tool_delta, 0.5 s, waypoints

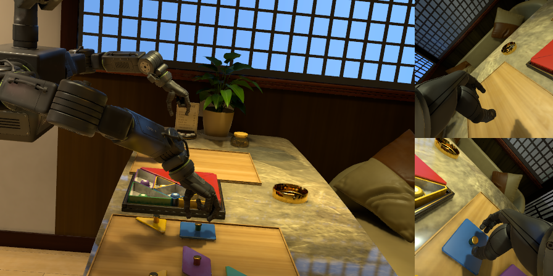R 27 482 1182, 0 100 0, 100 0 3, 38, tips 13 14 105, 20 65 106, 6 65 105, -8 34 56, -18 33 50. L -67 338 1760, 10 99 0, -99 10 -2, 25, tips 12 -13 104, 13 -66 105, 5 -37 62, -8 -34 55, -18 -33 50. Base. Camera 539, 2 23 97, 100 -10 0

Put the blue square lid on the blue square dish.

R502500509500500500500t500501500i500499500m500498500r500500500l501500501 L500500500500500500499t500500500i500500500m500500500l500500500 B500500500
